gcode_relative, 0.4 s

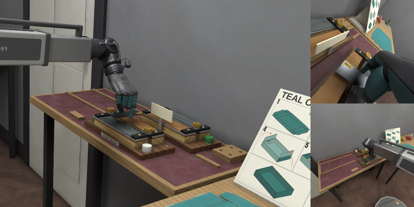R 661 185 91, 1 -1 -100, 32 -95 1, 15, tips 15 22 122, 16 71 123, 7 33 70, -8 29 64, -17 31 56. Base. Camera 200 -1090 527, 39 88 -28, 92 -38 9

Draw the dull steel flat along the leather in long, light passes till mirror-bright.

G91 G1 X3.6 Y-6.2 Z-15.0 A-0.4 B0.1 C-2.0 S0.6
